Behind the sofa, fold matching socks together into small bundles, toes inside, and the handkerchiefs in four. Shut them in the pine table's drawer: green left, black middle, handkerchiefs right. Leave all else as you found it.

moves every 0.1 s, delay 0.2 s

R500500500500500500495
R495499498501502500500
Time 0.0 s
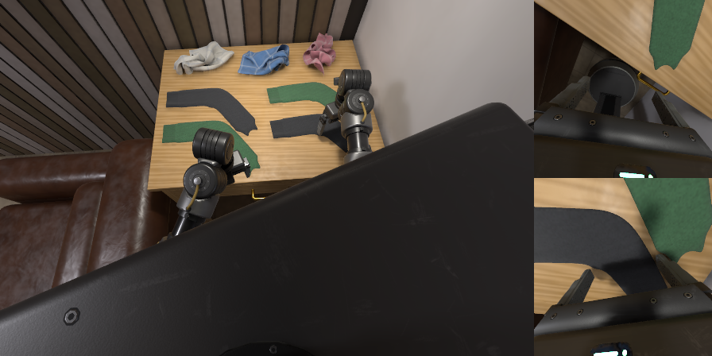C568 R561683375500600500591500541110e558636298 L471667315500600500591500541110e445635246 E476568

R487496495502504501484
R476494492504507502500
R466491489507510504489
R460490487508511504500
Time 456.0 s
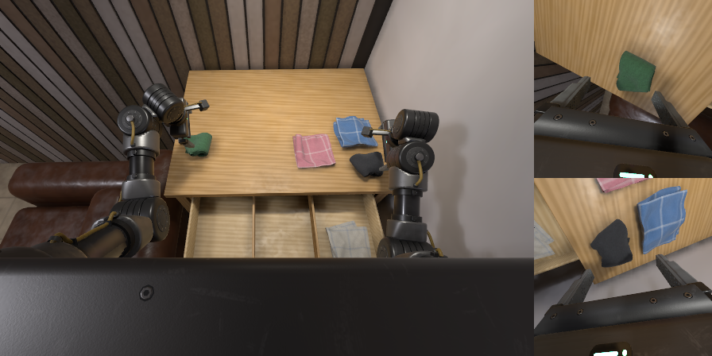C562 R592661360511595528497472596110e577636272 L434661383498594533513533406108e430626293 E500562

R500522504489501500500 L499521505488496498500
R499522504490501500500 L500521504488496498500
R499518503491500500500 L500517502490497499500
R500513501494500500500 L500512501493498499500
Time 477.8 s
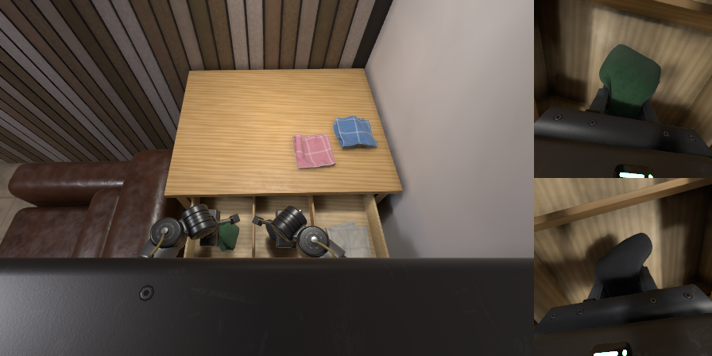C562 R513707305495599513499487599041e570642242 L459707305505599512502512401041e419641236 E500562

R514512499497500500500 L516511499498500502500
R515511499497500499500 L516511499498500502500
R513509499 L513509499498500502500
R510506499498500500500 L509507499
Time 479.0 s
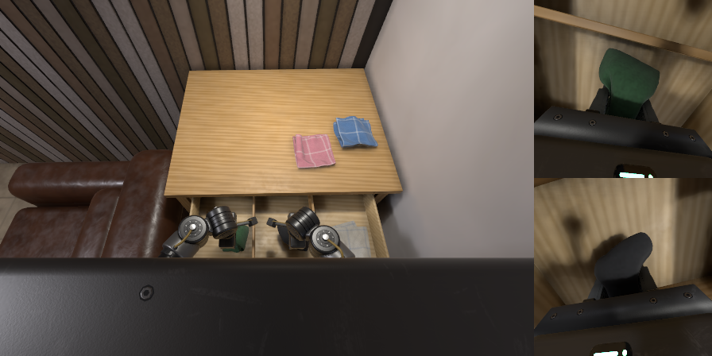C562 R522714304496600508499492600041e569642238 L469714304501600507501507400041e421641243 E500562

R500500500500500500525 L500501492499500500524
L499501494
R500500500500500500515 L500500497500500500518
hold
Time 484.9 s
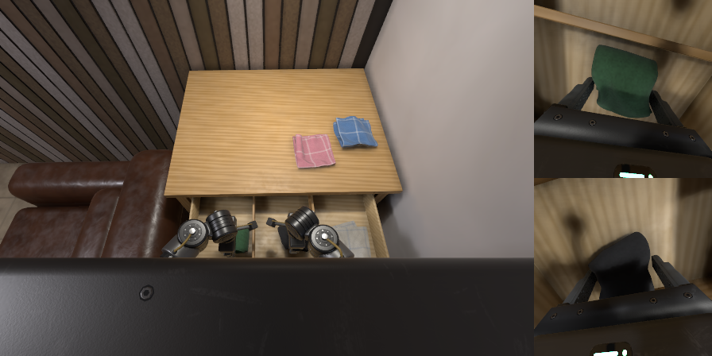C562 R522715304496600507499493600096e569642239 L469715300501600505501505400096e421641241 E500562

hold
hold
hold
hold
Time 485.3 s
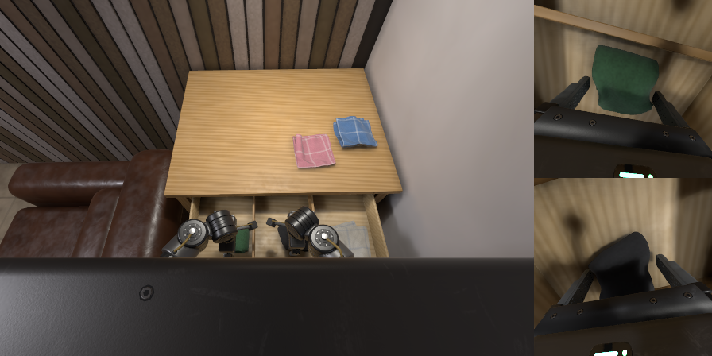C562 R522715304496600507499493600110e569642239 L469715300501600505501505400110e421641241 E500562

hold
hold
hold
R500499499
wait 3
R500493500501500499500 L500494500501500500500
R500485500503500499500 L500487500502500501500
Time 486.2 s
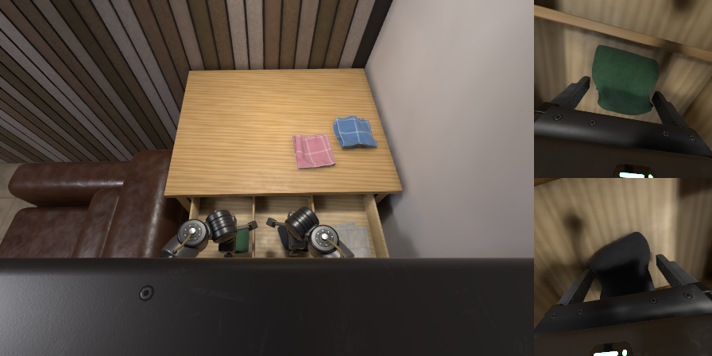C562 R522714304496600507499493600110e569642239 L469715300501600505501505400110e421641241 E500562

R501475500505500499500 L500477501504500501500
R502468500505500499500 L500471502505500501500
R505466501504499498500 L500467503506500500500
R510469502502499497492 L500467504506500500500
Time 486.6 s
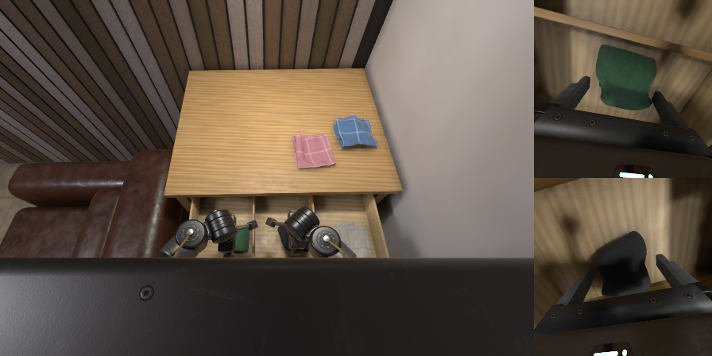C562 R523707304498599512499488599110e575642238 L469708300500600509501509400110e420641238 E500562

R519474503500497497500 L500470506506501499500
R526479503499495497486 L501475507505501498500
R532485503499493497500 L502478506505500498500
R535490502499493497494 L502481506505500498500
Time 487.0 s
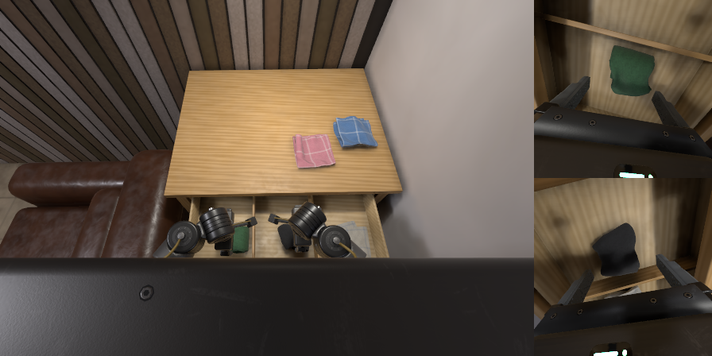C562 R530694305501599514494486599096e578641236 L469694303502598518501518402110e421641234 E500562

R536495502499493496500e506498487 L502483508505500498500
R537498502499493496495e508498489 L502484508504500498500
R538501502499492496500e506498489 L501485508504500498500
R537502502499492496496e502499489 L501487507504500498500
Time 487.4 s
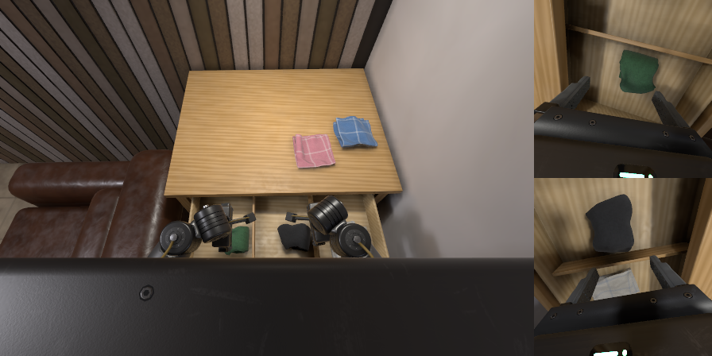C562 R542691306504599513485488598085e579641230 L470688305504597524501524403110e421641233 E500562

R537502501499493496500 L501488507504500498500
R537503502499493495495 L501489508504500498500
R537504501498492496500 L502489508503500498500
R537505501498492496495 L502489509
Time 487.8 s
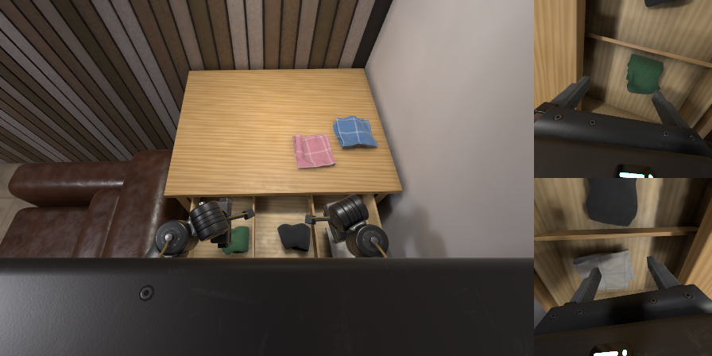C562 R557692306507599512474490596076e578640226 L470682308507595529502529404110e421641233 E500562

R535508501498492497500 L503489509
R535511501498492496496 L502489508
R531517500497492497500 L502489508498500501500
R528520501497492497500 L502490507497500501500
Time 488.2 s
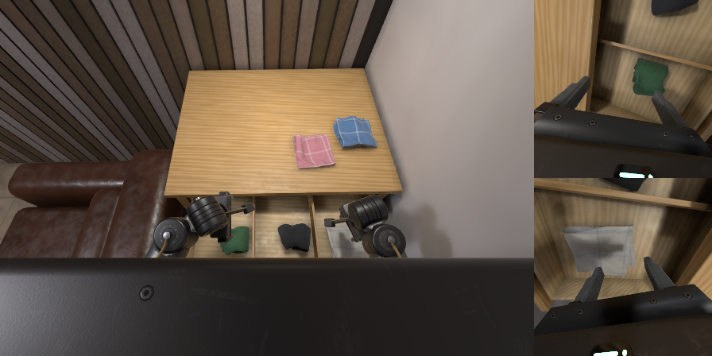C562 R572695307510599510462495593067e577640224 L471678312508595531503531405110e429642232 E500562

R522519501498494498500 L503492506497500501500
R517514501499495499500 L502494504498500501500
R508507500
R502502499500499499497
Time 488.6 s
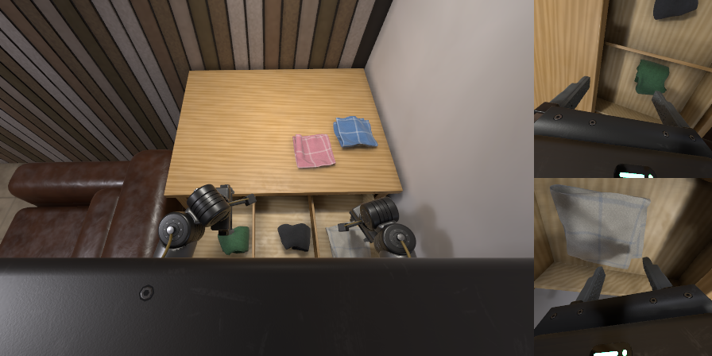C562 R582702307513599507453499588067e578640226 L472674314507596527502527404110e439642233 E500562

R499500499500500499497
R500500500
L501499501499500500500
hold
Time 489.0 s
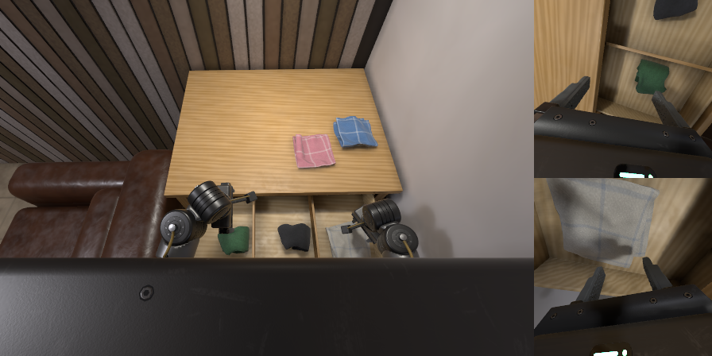C562 R584703307514599507452500588064e580640226 L472674315507596527502527404110e439642234 E500562

L500500500500500500500
hold
hold
hold
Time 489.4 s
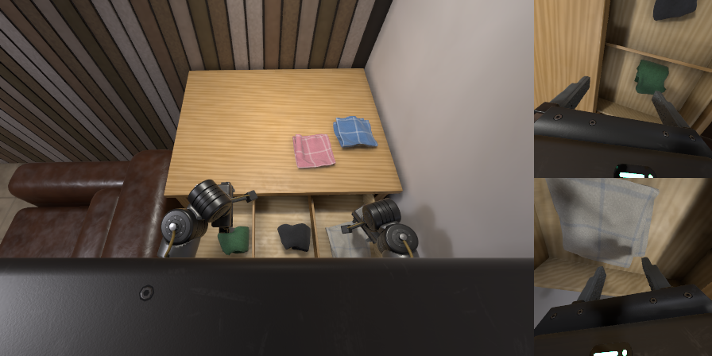C562 R583704307513599507452500588064e579640226 L472674315507596526502526404110e439642234 E500562

hold
R501502500
R501504501500499500503
R501506501
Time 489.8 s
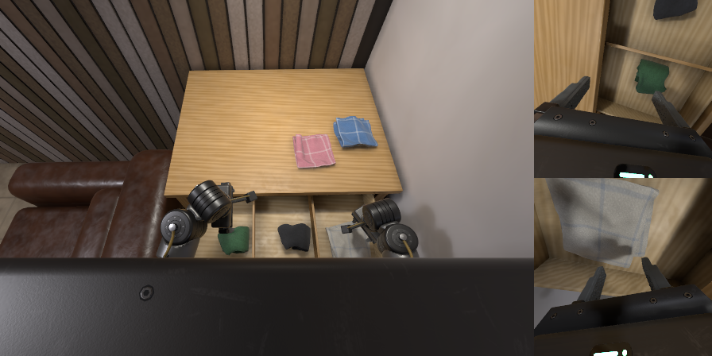C562 R583704307513599507452500588064e580640226 L472674315507596526502526404110e439642234 E500562

R501506502500499501500
R502506501500499501500
R501505501500498500500
R501505501
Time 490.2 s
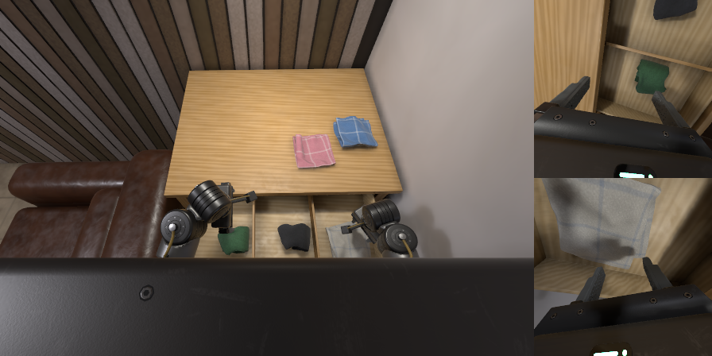C562 R584706307513599507451500587067e579640227 L472674315507596526502526404110e439642234 E500562

R502505502500499500500
R502506501
R501506501500499500500
R501505502500498500500
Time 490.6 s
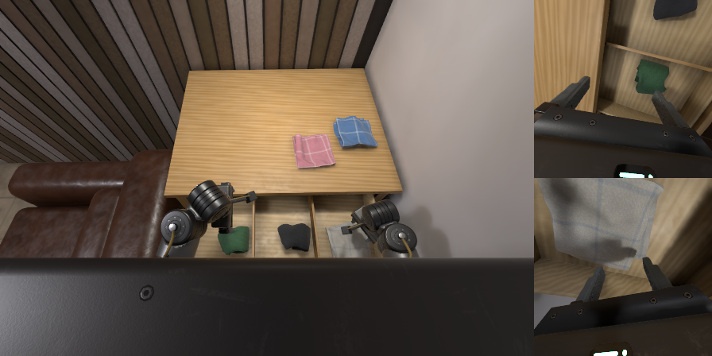C562 R585708308513599507449500586067e581640228 L472674315507596526502526404110e439642234 E500562

R502505502
R502506501500499501500
R502506501500499500500
R501506502500499500500
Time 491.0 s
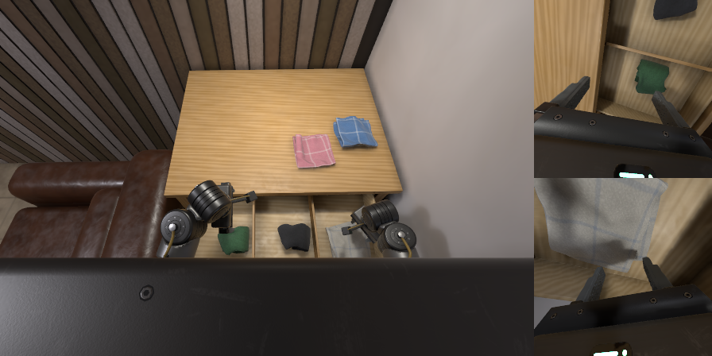C562 R585711308512599507447500585067e581640229 L472674315507596526502526404110e439642234 E500562

R502505502500498500500
R501505501
R501506501
R501506501500499500500
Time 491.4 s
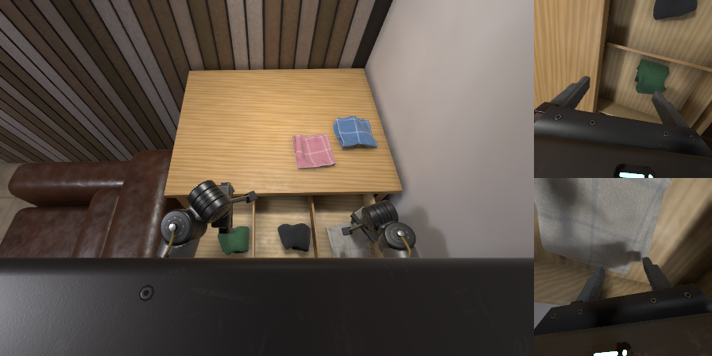C562 R586713309512599508446500584067e582640230 L472674315507596526502526404110e439642234 E500562

hold
hold
R500500500
hold
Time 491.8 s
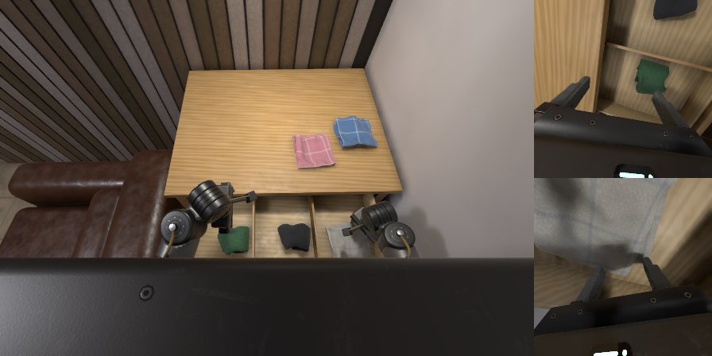C562 R586715309512599508445500583067e583640231 L472674315507596526502526404110e439642234 E500562

hold
R500501500
R502502501
R503503501
R504504501499499500500
R503503501
hold
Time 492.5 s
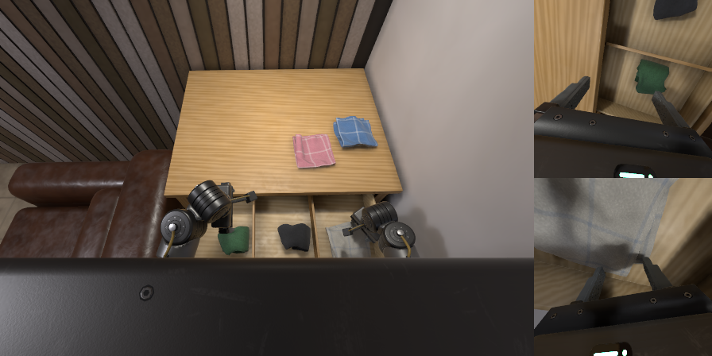C562 R587716310512599508445500583067e583640231 L472674315507596526502526404110e439642234 E500562

R501500500
hold
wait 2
R500502500
R500503500
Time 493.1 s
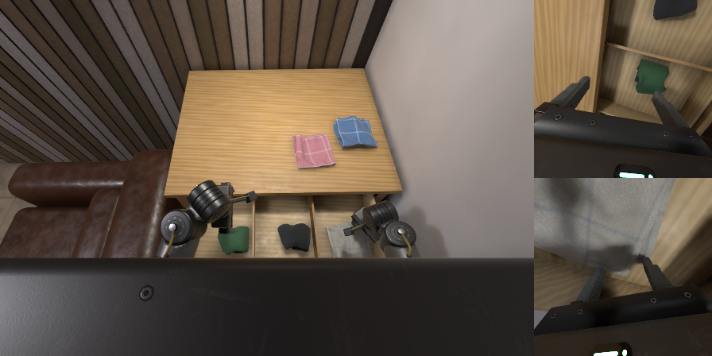C562 R588716310512599507444501583067e583640232 L472674315507596526502526404110e439642234 E500562

R500503500
R500503500
R500503500
R500503500
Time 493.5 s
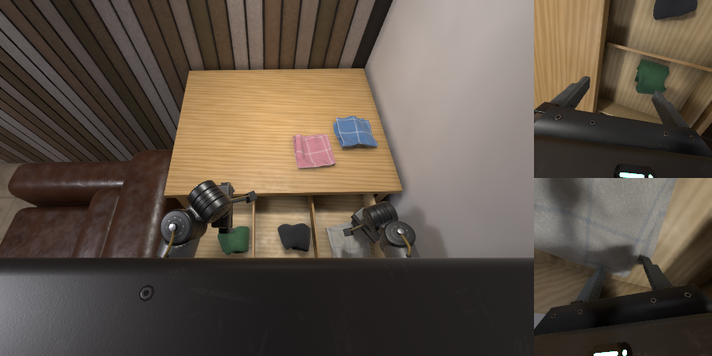C562 R588717310512599507444501583067e584640232 L472674315507596526502526404110e439642234 E500562

R500504500
R500504500
R500504499
R500504499500500500500
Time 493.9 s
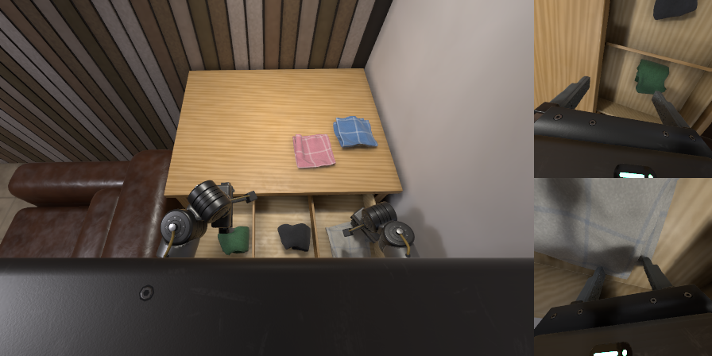C562 R588718310512599507444500583067e584640233 L472674315507596526502526404110e440642234 E500562

R500503499
hold
hold
R500503499499501500497
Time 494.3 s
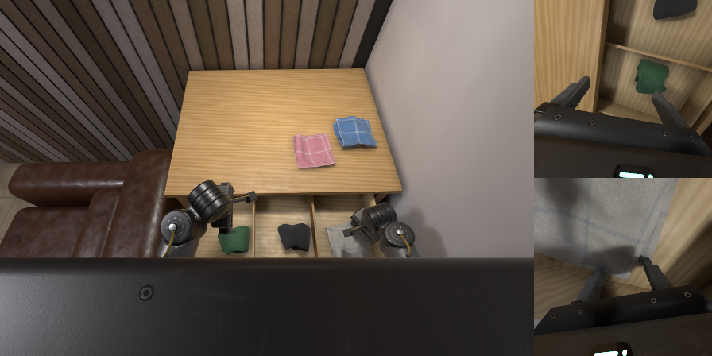C562 R588718310511599508444500583067e584640232 L472674315507596526502526404110e440642234 E500562

R502503499499505500500
R504503499499509500494
R505503499500511500500
R505503498500512499497
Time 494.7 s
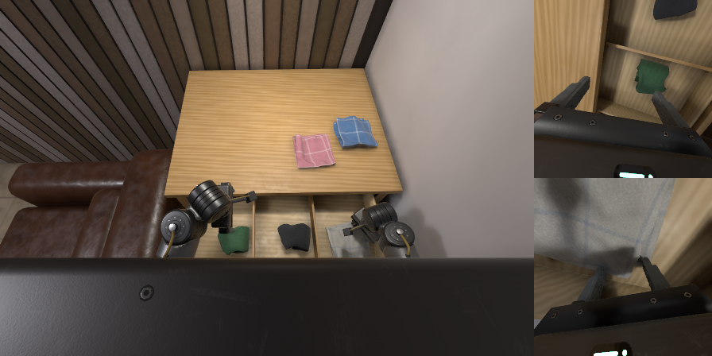C562 R589718310511599507449500586061e583640233 L472674315507596526502526404110e440642234 E500562

R506503498499513499500
R506503498499512500497
R505503498500512500500
R505503497499512499497
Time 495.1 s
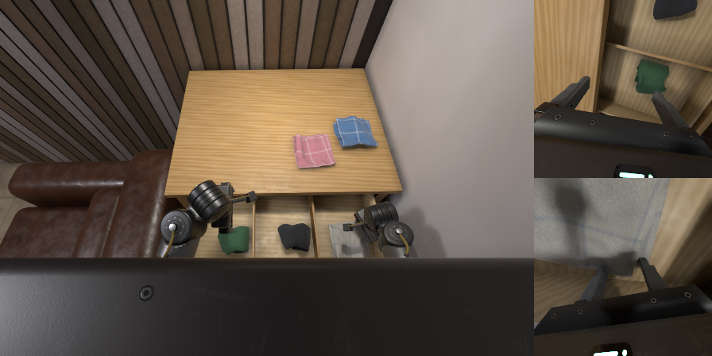C562 R590718310512599505464500593055e582640233 L472674315507596526502526404110e440642234 E500562

R505503497499513499500
R505503497499512500500
R504503498500508500500
hold
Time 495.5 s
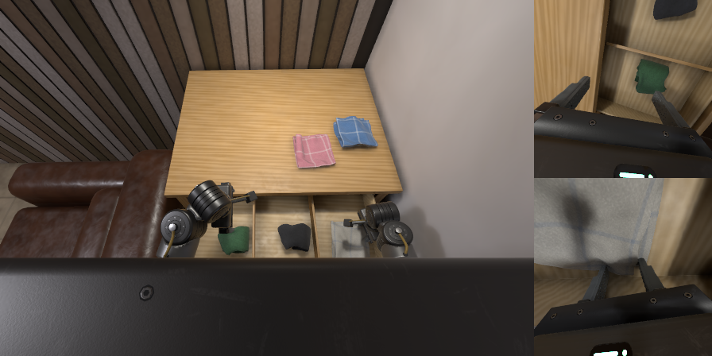C562 R592718309513599503480500598052e580641234 L472674315507596526502526404110e440642234 E500562

hold
R500496499499500499503
R499489499499501499503
R497481500501502500503
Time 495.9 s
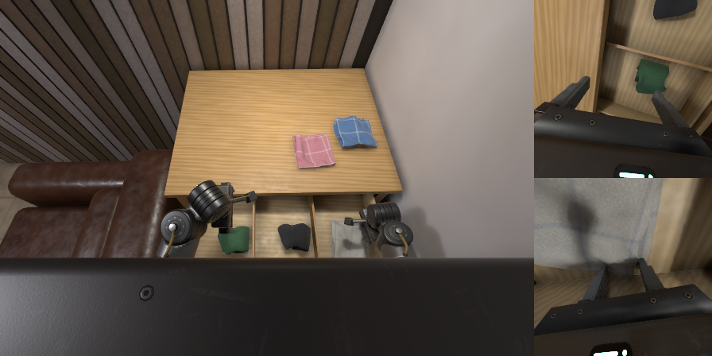C562 R592718309513599503483500599052e580641233 L472674315507596526502526404110e440642234 E500562

R494478499502503501500
R490477499502503501500
R487477501502503500504
R484480502502503500500
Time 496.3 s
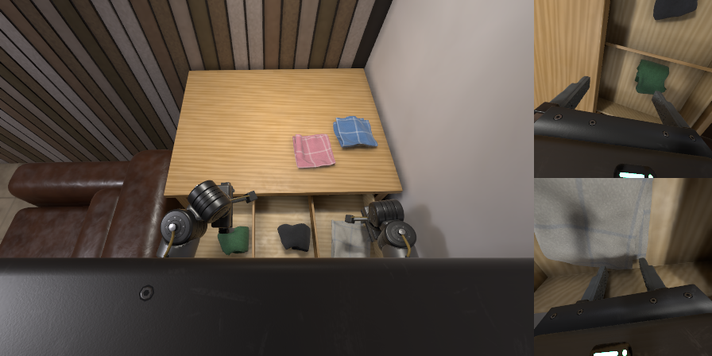C562 R590710309513599504486498599055e578641230 L472674315507596526502526404110e440642234 E500562

R483483501503503501500
R485487501503503501500
R488491501
R493495501501501500500
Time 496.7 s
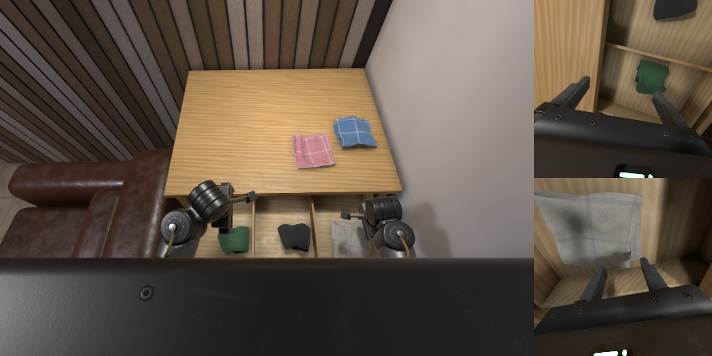C562 R583702309512599507491494599059e577641227 L472674315507596526502526404110e439642234 E500562

hold
R500500500
hold
hold
